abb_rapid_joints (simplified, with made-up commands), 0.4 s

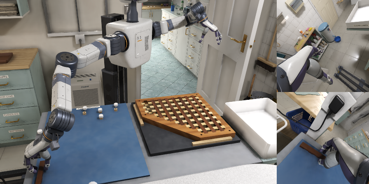R joints 90 88 -111 50 66 -78 101, 261 -869 32, 0 0 -100, -66 -75 1, 23, tips 15 27 125, 24 66 126, 7 66 125, -10 40 66, -22 39 60. L joints 104 71 -73 129 77 -100 70, 451 299 279, 0 0 -100, -96 -30 0, 96, tips 15 12 123, 21 -106 124, 4 -106 125, -13 -107 122, -28 -104 102. Torso joints 678. Base. Camera 921 -1163 700, -51 72 -48, 81 58 1
T_ROB_R: MoveAbsJ [90.0,88.4,-111.4,49.8,65.8,-77.7,100.8], v10, fine, tool0;
T_ROB_R: g_MoveTo 23.3;
T_ROB_R: Set_thumb [15.0,27.4,124.7];
T_ROB_R: Set_index [23.6,65.6,125.6];
T_ROB_R: Set_middle [6.6,65.8,125.2];
T_ROB_R: Set_ring [-10.0,40.5,66.0];
T_ROB_R: Set_little [-21.6,39.0,59.9];
T_ROB_L: MoveAbsJ [104.1,70.9,-72.8,128.9,76.6,-100.1,70.2], v10, fine, tool0;
T_ROB_L: g_MoveTo 96.0;
T_ROB_L: Set_thumb [15.1,12.0,123.1];
T_ROB_L: Set_index [21.1,-105.7,124.2];
T_ROB_L: Set_middle [4.0,-106.2,125.3];
T_ROB_L: Set_ring [-12.5,-106.9,121.6];
T_ROB_L: Set_little [-28.1,-104.4,102.2];
Set_torso [678.0];
Set_base [0.0,0.0,0.0];

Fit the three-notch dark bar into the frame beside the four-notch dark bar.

T_ROB_R: MoveAbsJ [88.5,87.7,-112.2,49.0,67.3,-76.2,101.2], v20, fine, tool0;
T_ROB_R: g_MoveTo 0.4;
T_ROB_R: Set_thumb [15.5,39.5,121.9];
T_ROB_R: Set_index [23.3,57.8,124.4];
T_ROB_R: Set_middle [6.1,59.7,123.9];
T_ROB_R: Set_ring [-10.0,40.4,65.0];
T_ROB_R: Set_little [-21.0,39.0,58.9];
T_ROB_L: MoveAbsJ [104.1,70.8,-72.8,128.9,76.6,-100.1,70.2], v10, fine, tool0;
Set_base [-0.2,-0.2,0.0];
